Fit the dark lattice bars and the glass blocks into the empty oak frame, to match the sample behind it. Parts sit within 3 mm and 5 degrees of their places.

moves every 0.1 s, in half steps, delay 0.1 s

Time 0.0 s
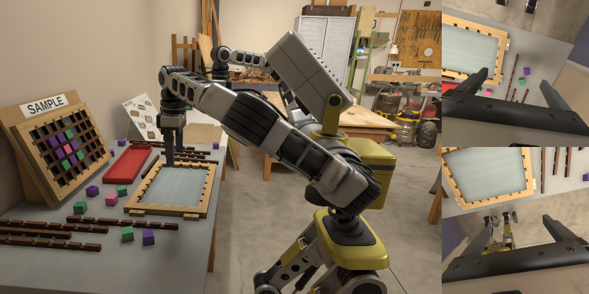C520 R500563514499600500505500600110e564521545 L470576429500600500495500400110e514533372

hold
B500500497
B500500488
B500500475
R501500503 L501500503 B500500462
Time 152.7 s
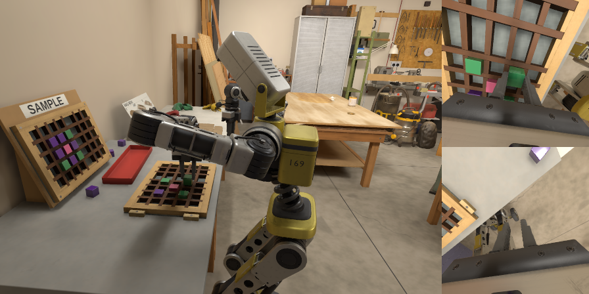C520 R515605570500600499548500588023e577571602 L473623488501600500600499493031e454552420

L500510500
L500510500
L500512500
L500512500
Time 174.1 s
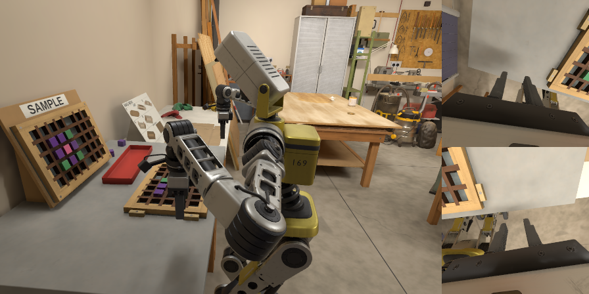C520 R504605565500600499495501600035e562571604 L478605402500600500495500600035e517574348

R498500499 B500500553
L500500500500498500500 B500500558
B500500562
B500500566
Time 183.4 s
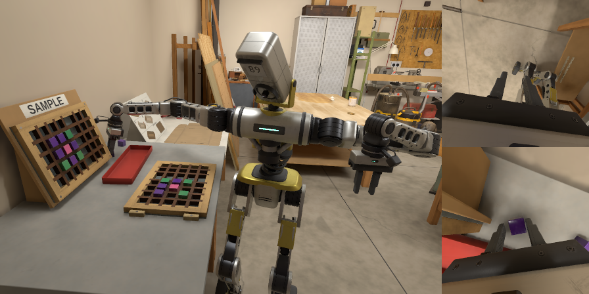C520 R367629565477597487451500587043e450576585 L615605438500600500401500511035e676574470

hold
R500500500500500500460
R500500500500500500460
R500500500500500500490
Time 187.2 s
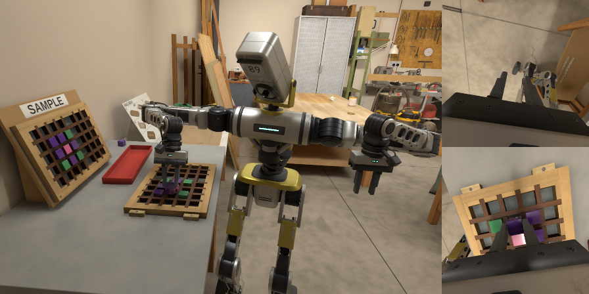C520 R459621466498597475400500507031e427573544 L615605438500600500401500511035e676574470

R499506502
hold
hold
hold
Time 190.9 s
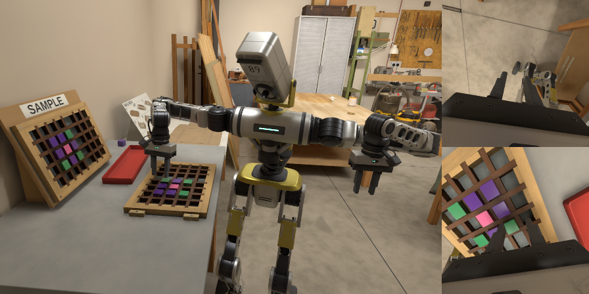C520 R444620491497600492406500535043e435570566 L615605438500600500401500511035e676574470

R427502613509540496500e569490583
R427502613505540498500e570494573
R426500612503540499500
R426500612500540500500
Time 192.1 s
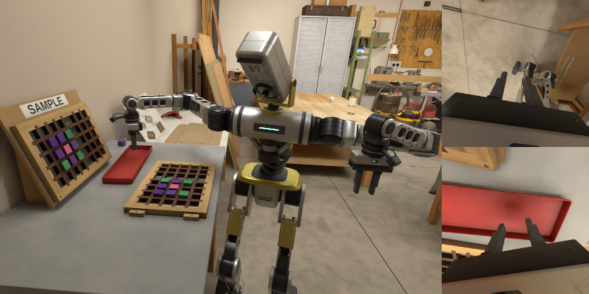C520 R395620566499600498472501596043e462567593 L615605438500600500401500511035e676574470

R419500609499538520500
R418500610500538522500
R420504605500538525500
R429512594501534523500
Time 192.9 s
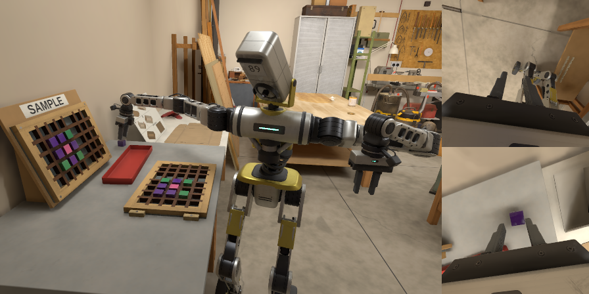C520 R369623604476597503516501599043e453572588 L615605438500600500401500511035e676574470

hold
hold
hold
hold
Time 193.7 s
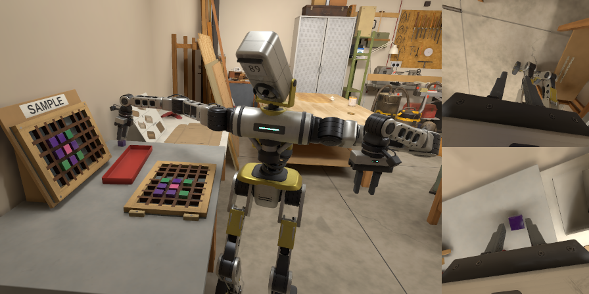C520 R368625604474597504518501598043e453572587 L615605438500600500401500511035e676574470

R500524500
R500518500
R500510500
hold
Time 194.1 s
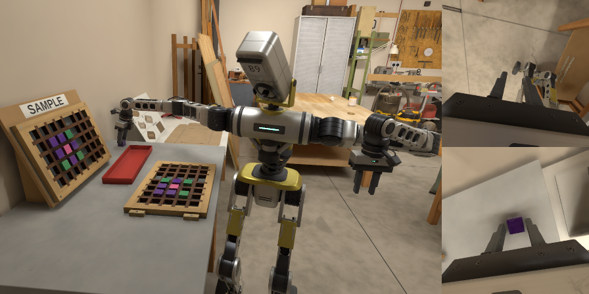C520 R368629604474597504518501598043e453575587 L615605438500600500401500511035e676574470

hold
hold
R500500500500500500460
R500500500500500500460
R500500500500500500469
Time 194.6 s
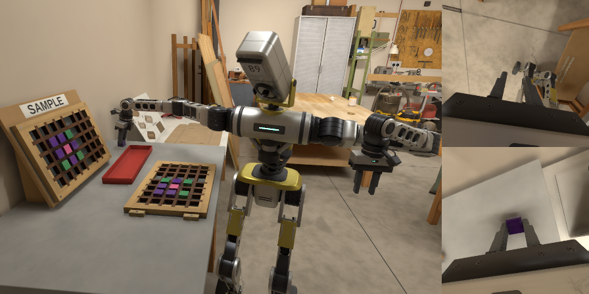C520 R368629604474596504518501598031e453575587 L615605438500600500401500511035e676574470

hold
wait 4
R500484500
R501464498
R508438489499492497500
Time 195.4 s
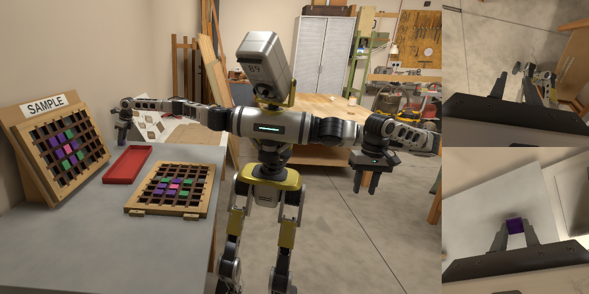C520 R368627604474597504518501598031e453574587 L615605438500600500401500511035e676574470

R520426474499482493500
R543446448499462488500
R563476422500446482500
R578496406502434479500
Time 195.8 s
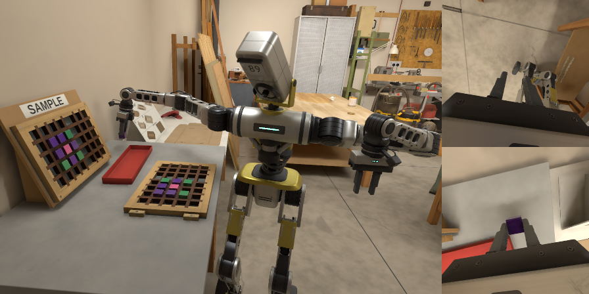C520 R376615594482598499493500600031e458568591 L615605438500600500401500511035e676574470

R585500398504426475500
R590502396507422479500
R588502397507422483500
R586502396506424489500
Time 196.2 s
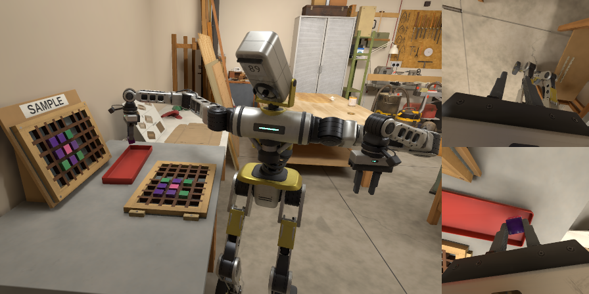C520 R392615575495600498448499585031e463567594 L615605438500600500401500511035e676573470

R584500395504422493500
R584500395500422496500
R582502394499422497500
R582502394498424499500e491512495
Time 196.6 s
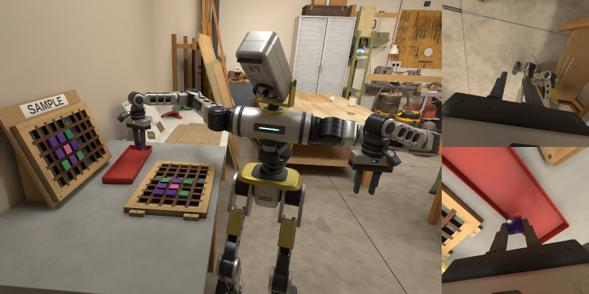C520 R410615553500600500410500544031e467566596 L615605438500600500401500511035e676573470

R582500394498424499500
R582500394498422499500
R583500392499422497500
R583502392499422497500e436510462
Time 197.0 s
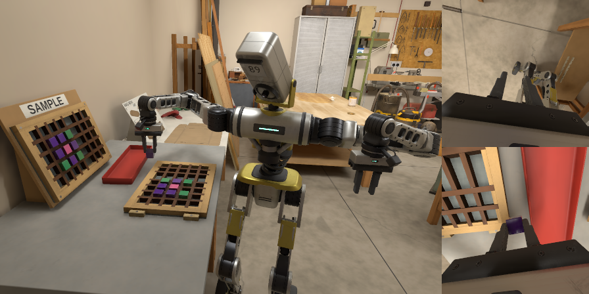C520 R427615531499600500401499489031e464567594 L615605438500600500401500511035e676574470

R583500392497422496500e424512447
R581500391493422496500e418514432
R583500392490422493500
R586500391487424486500
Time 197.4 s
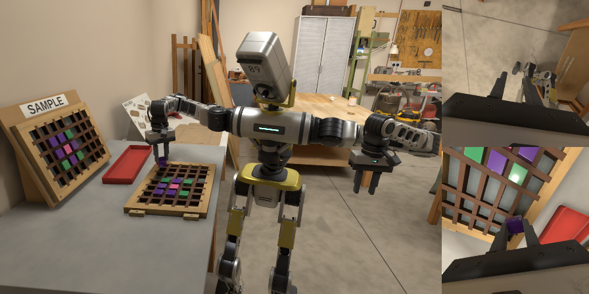C520 R447615506502600498427500432031e444569579 L615605438500600500401500511035e676574470

R589500391487424482500
R588500392489426478500
R583502401490430477500
R568516421492442480500
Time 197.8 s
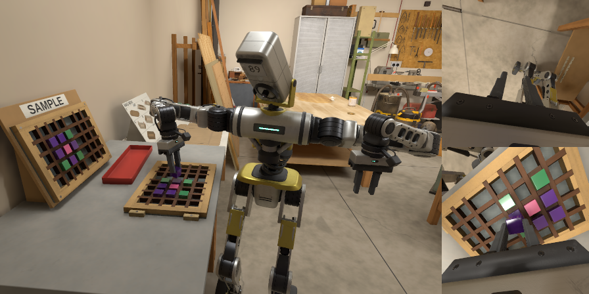C520 R463615487516599496467502406031e432571560 L615605438500600500401500511035e676574470

R549530444494460486500
R526530468497478492500
R510524485
R503514495498498499500
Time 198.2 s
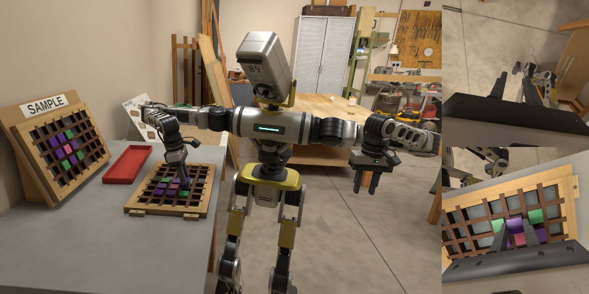C520 R472621477526597499492501400031e427573543 L615605438500600500401500511035e676574470

R501508498
R500504500
R500504500
hold
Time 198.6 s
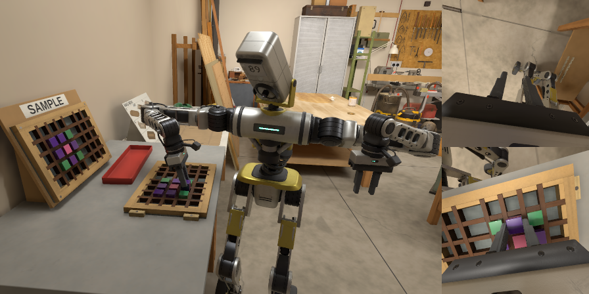C520 R472622476526597498493500400031e427573542 L615605438500600500401500511035e676574470

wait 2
R500500500
R500504500
R500508500500498500500
R500510500
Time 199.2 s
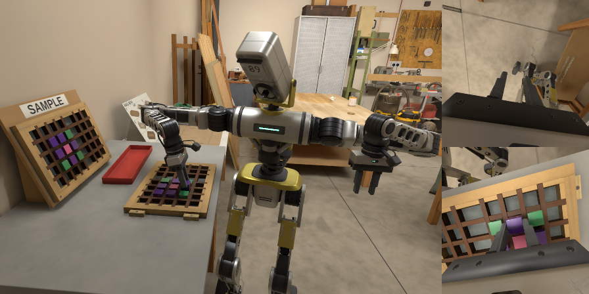C520 R472623476526597498493500400031e427574543 L615605438500600500401500511035e676574470

R500510500
R500510500
R500510500
R500510500
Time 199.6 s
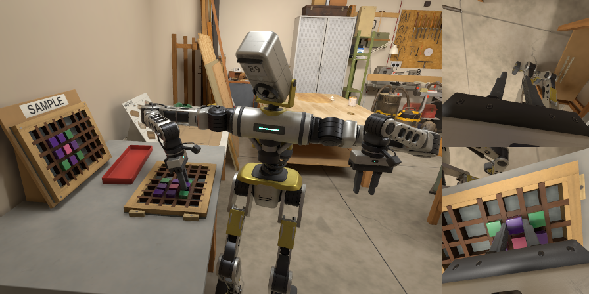C520 R472626476526597498493500400031e427574542 L615605438500600500401500511035e676574470

R500510500
R500510500
R500508500
R500504500
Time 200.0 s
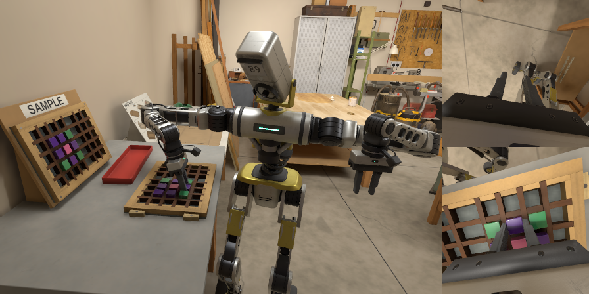C520 R472628476526597498493500400031e427574542 L615605438500600500401500511035e676574470

hold
hold
R500502500500500500510
R500502500500500500504
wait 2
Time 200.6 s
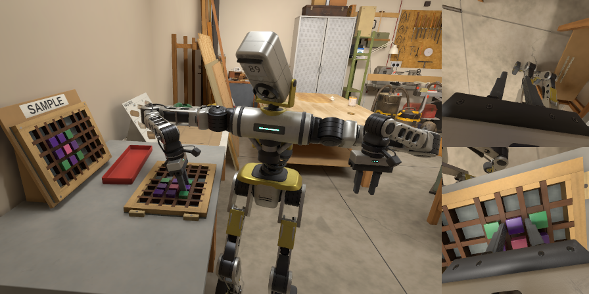C520 R472628476526597498493500400040e427574542 L615605438500600500401500511035e676574470

R499490502
R496474503499500502500
R485446515500500509500
R468416535501500519500
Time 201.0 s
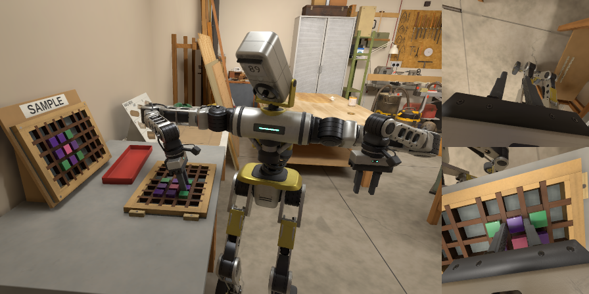C520 R472626477525597498493500400035e427574543 L615605438500600500401500511035e676574470

R453406552502500526500
R444418561502500530500
R450446553504500527500
R469476533502500517500
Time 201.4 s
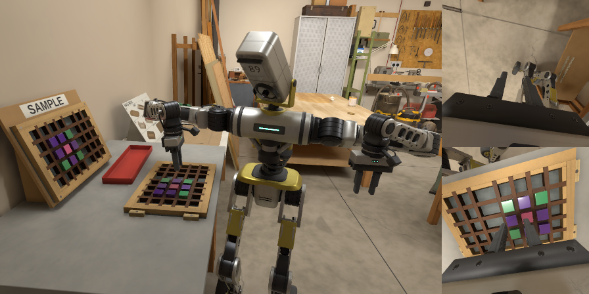C520 R461607488506600499493499400035e429571552 L615605438500600500401500511035e676574470

R485494515503500508500
hold
hold
hold
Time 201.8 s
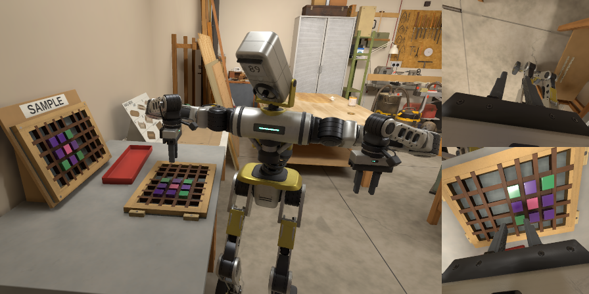C520 R458605491500600500493500400035e430571554 L615605438500600500401500511035e676574470

hold
hold
hold
hold
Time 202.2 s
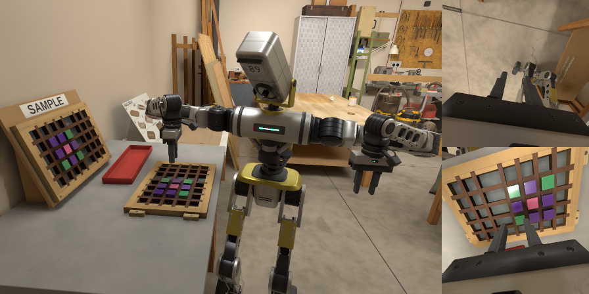C520 R458605491500600500493500400035e429571554 L615605438500600500401500511035e676574470

hold
hold
hold
hold
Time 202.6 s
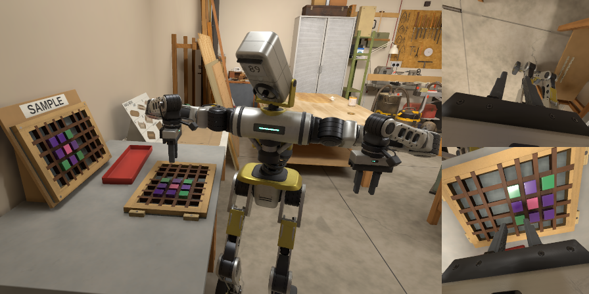C520 R458605491500600500493500400035e429571554 L615605438500600500401500511035e676574470

done
